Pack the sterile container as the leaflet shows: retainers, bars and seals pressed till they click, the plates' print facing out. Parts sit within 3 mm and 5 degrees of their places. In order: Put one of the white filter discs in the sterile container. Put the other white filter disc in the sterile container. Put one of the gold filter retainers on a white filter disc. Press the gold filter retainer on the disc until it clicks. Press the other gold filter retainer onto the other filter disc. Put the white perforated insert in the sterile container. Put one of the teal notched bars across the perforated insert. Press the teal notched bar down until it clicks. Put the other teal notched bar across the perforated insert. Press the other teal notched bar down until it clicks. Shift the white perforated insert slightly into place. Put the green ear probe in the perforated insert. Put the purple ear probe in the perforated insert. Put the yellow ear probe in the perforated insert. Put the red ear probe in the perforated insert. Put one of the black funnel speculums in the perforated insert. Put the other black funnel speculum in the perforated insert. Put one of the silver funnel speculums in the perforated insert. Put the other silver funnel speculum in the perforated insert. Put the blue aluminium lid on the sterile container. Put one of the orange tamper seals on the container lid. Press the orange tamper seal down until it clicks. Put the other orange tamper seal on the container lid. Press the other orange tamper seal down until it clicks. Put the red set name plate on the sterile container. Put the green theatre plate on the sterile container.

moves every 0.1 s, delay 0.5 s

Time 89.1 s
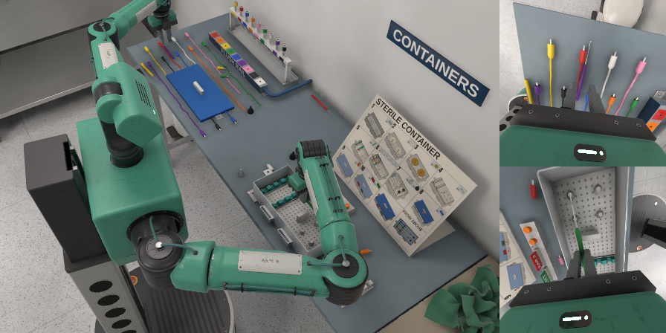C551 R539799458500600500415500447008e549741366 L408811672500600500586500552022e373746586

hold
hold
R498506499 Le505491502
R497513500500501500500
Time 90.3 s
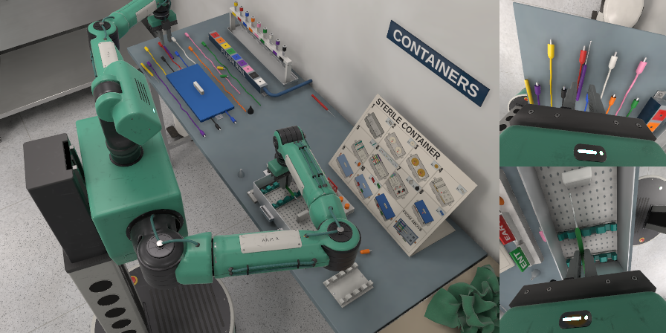C551 R526808475500600500414500448008e549745386 L408811672500600500586500552022e373745586

hold
R500499499500500500510
R500499499500500500507
hold
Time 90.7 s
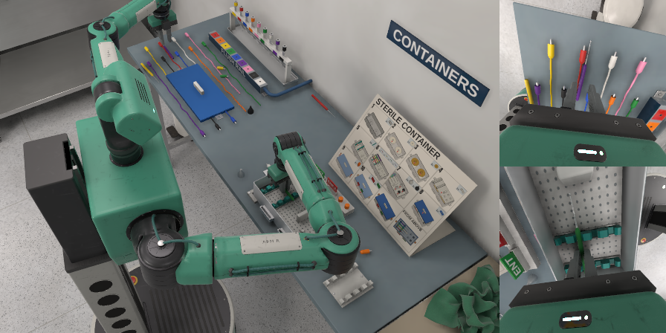C551 R526813475500600500414500448008e549748385 L408811672500600500586500552022e373745586

hold
R499496498 L499502498500501500500
R499490498 L500508497500502500500
R500478498 L500514496500502500500
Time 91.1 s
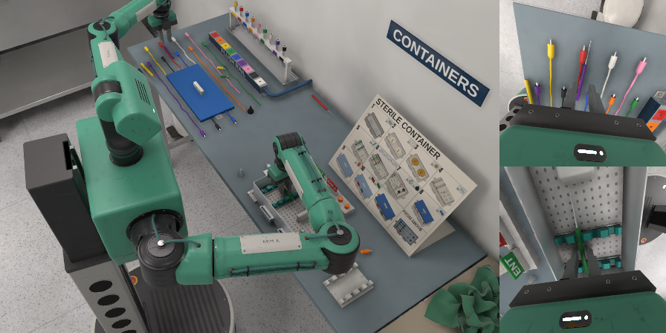C551 R526813475500600500414500448018e549748386 L408811672500600500586500552022e373745586

R502465498 L499517496500502500500
R506455496e500473498 L499516497
R512452492 L499514498
R521454487500500500512 L499510498
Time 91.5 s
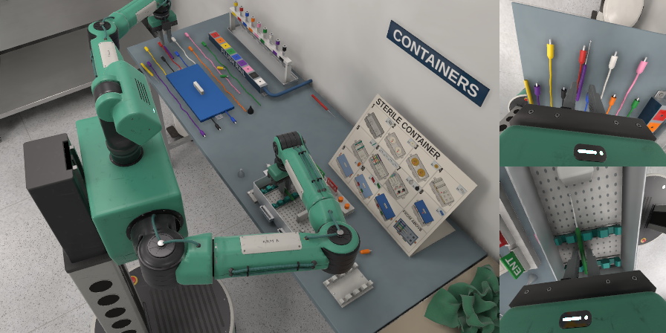C551 R526812475500600500414500448015e549748385 L408812672500600500586500551022e373745586

R530461483 L499506498
R538470480 L500502498
R542478478
R545486476 L500499498500500499478
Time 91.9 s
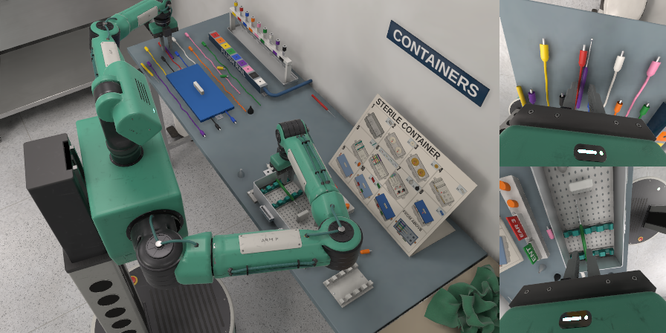C551 R528797474500600500415500448015e549740384 L408820672500600500587500549022e373745586

R547492476e499496480
R547496475
R547498475
R547500475
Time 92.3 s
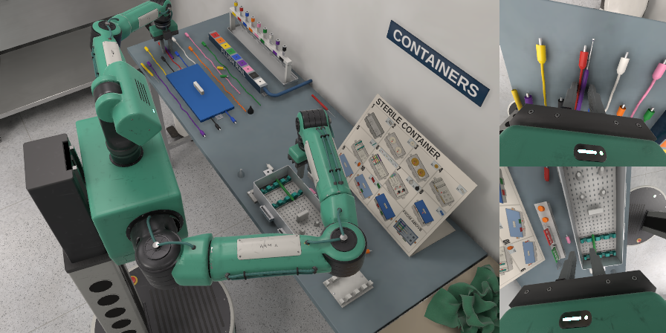C551 R542782467500600501415500448027e549733376 L408822672499600500587500549022e374745587

R547500476
R547499476 L501497499
R547499475 L500493499
R547500475e500498500 L500482497
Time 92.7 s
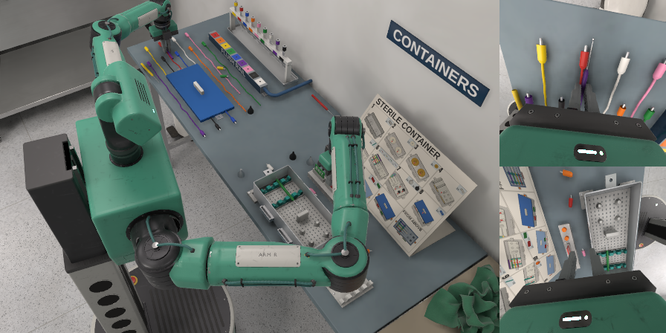C551 R562779457500600501415500448027e549731366 L408822671500600500587500549008e374745587

R546500475499500500500 L502467493
R542499477 L507460485500503500500
R535499481500500499500 L514461476500507500500
R523499487 L519468468500512501500
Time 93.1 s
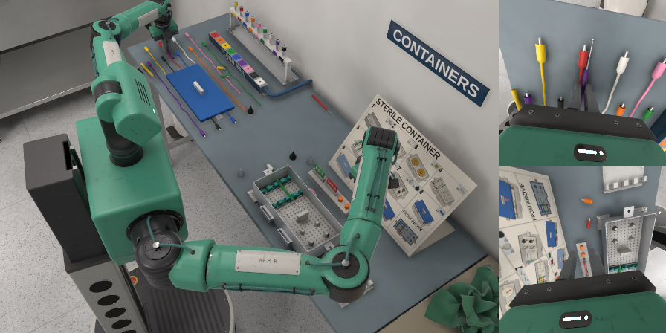C551 R583779447499600501415500448027e548733361 L409822672500600500587500549008e374745587

R510499494 L522477463500516500500e485507493
L524486460499518500500e487510492
L525491459499519500500
L526494459499519500500
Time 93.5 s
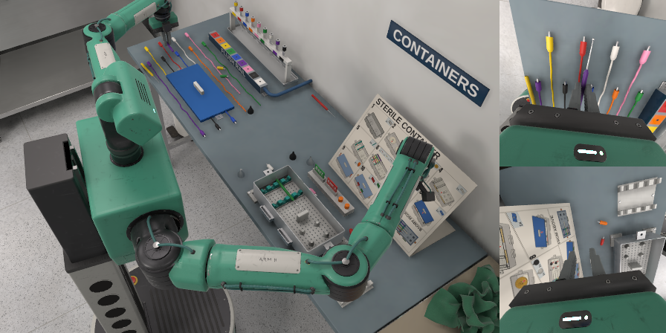C551 R602779437499600500415499448027e548733362 L411809668500600500589499546008e369746585

L526497458499519500500
R499500498 L527498458500519500500
L526500458500519500500
L526500459499519499500e502502501
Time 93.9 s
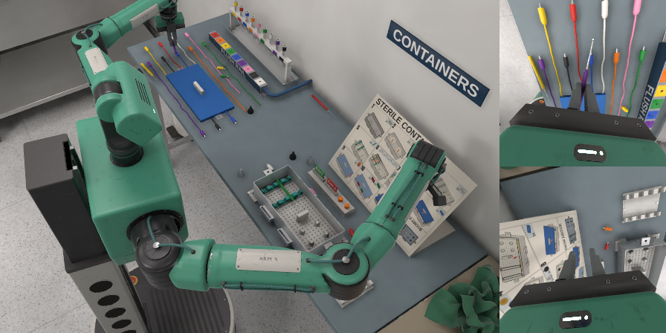C551 R607779435500600500415500448027e549733363 L421800652500600501597500524008e361749581

L526499459499519499500e504503502
L527499459499519500500
L526499458500519500500
L526499458500519500500
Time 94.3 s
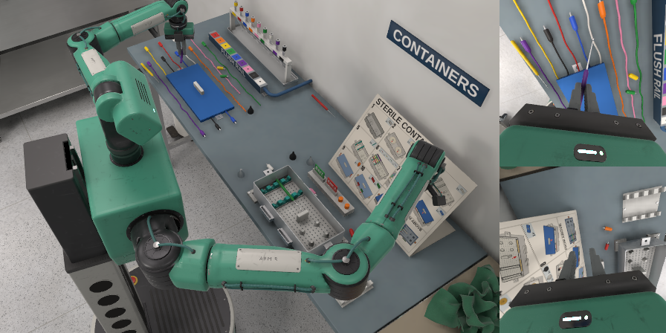C551 R606779435500600500415500448027e549733363 L432799635499600501600501497008e357750579

L526499459499519500500
L526499459499519500500
L526499460500519500500e517496509
L526499460500519499500
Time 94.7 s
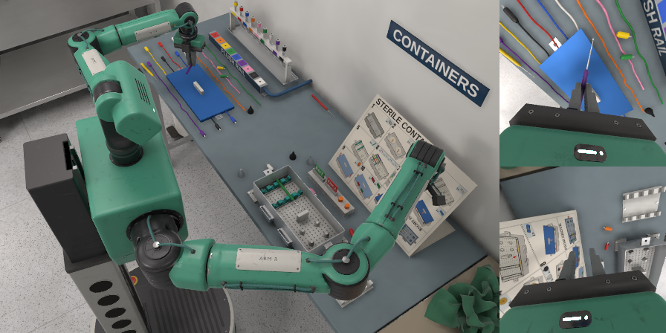C551 R606779435500600500415500448027e549733363 L443799618500600500595501469008e358751579

L526498459500519499500
L526498459500518500500
L525499459499518500500
L526499459499519500500
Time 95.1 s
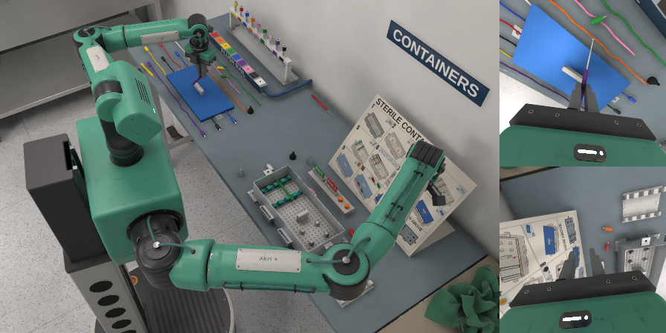C551 R606779435500600500415500448027e549733363 L454800600499600500582501443008e362748581

L526499459500519500500
L526499459500519500500
L526498459500519499500e539487508
L526498459500518499500e543484507
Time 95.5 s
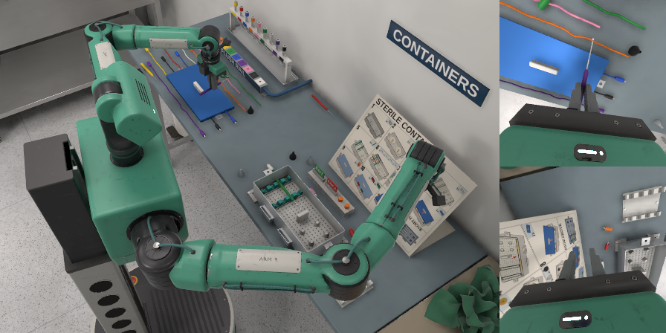C551 R606779435500600500415500448027e549733363 L466800583500600501564501423008e371745585

L525498460500518500500e547485505
L525499459500519500500
L526499459499519500500
L526499459499519500500
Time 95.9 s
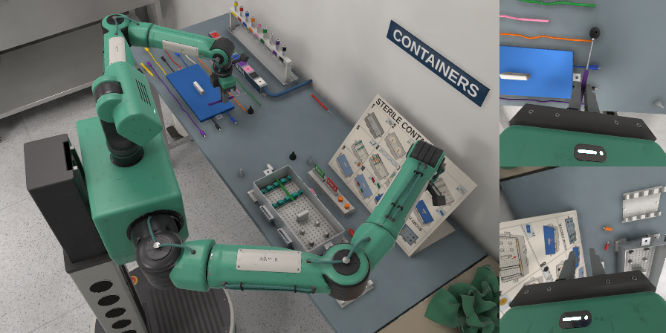C551 R606779435500600500415500448027e549733363 L477800566500600500539500408008e385741590

L526499460500518500500
L526498460500518499500
L526498459500519499500e552489489
L525499459500519500500
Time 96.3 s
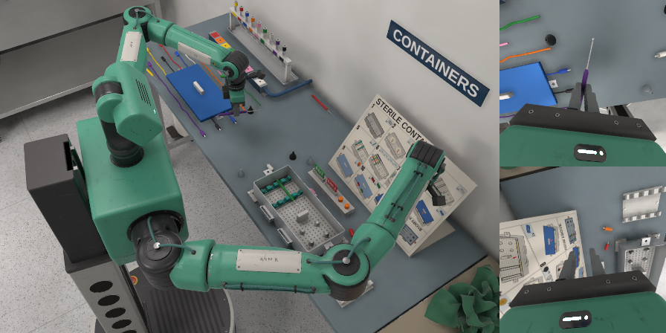C551 R606779435500600500415500448027e549733363 L488800548500600501512501401008e404735592

R499499499 L526499459500519500500
L525500460499519500500
L525499460499518499500
L525499460500518499500e546496476
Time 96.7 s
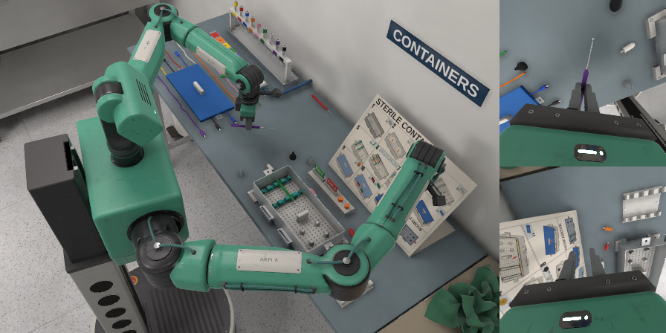C551 R607779435500600500415500448027e549733363 L499800531500600500485500401008e425731590

L526498460500519499500e545495473
L526498460500519500500
L525500460500519500500
L525501460499519500500
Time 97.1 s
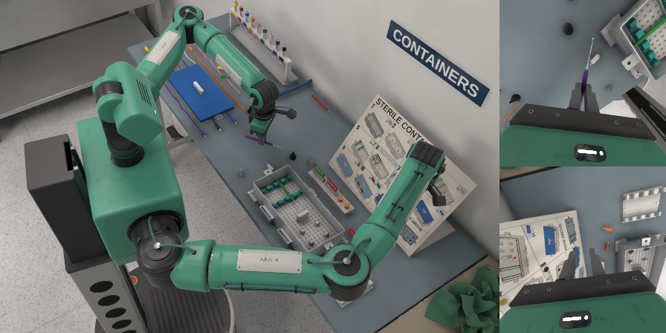C551 R607779435500600500415500448027e549733363 L511800514499600500457500410008e447728583

L526501460499518499500
L523502463500516499500
L519504469500512499500
L513504479500507500500e518503480
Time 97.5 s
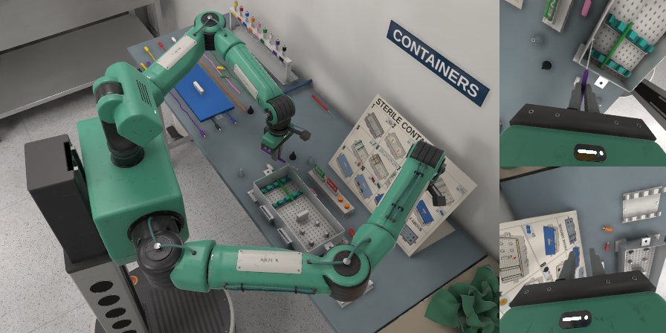C551 R607779435500600500415500448027e549733363 L520799499500600501437500423008e466727572

L505502491499503500500e509501489
L500499498
L498499501
hold
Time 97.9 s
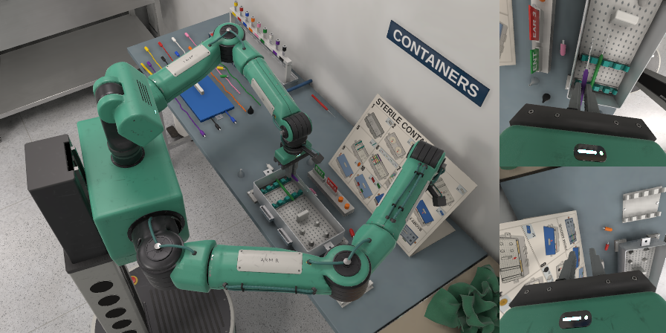C551 R607779435500600500415500448027e549733362 L532801480500600501417500444008e481728559

hold
hold
R498499501 L498500502
hold
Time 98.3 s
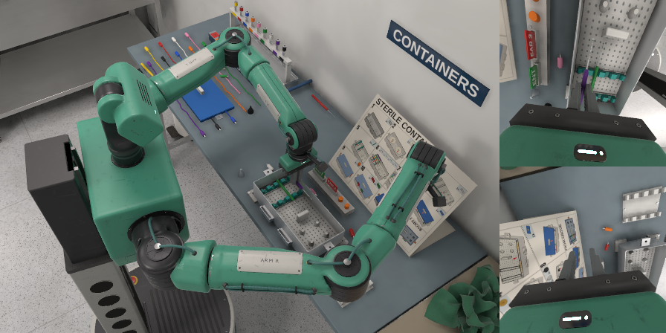C551 R607779435500600500415500448027e549733362 L535802476500600500415500448008e485729553

hold
hold
hold
L499506499
L500513499
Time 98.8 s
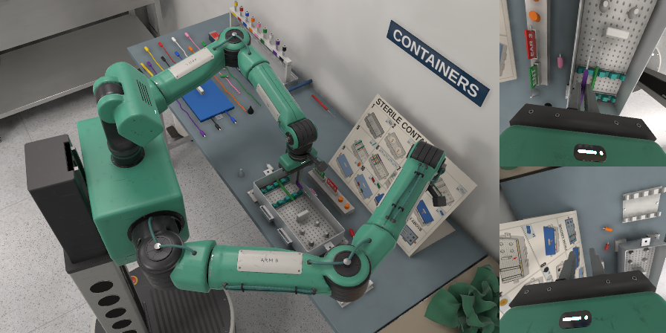C551 R607779435500600500415500448027e549733362 L535802476500600500415500448008e485729554

L500517500
L499517500
L499516500
L499513500
